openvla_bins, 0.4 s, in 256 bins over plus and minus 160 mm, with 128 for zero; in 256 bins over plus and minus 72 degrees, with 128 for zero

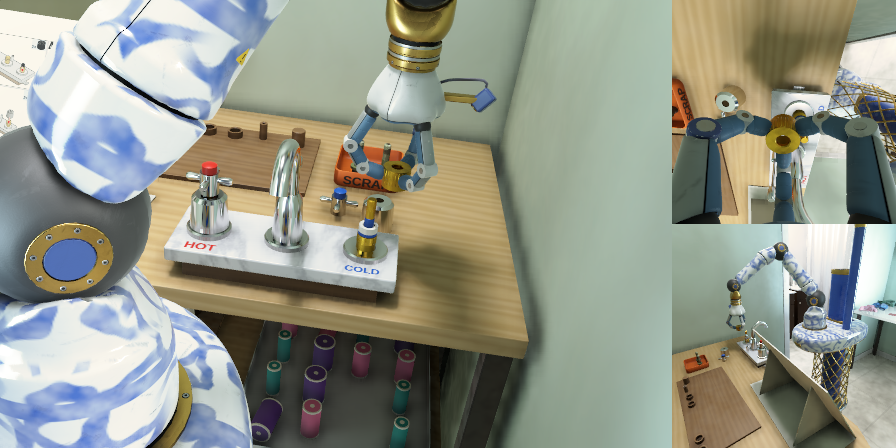R 73 -55 842, -9 84 53, -53 41 -74, 28, tips 0 -23 132, 19 10 132, -18 10 132. Base. Camera 1372, 10 -85 -52

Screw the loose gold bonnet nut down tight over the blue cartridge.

110 135 110 131 102 112 23 128 128 128 128 128 128 128 128 128 128 128 128
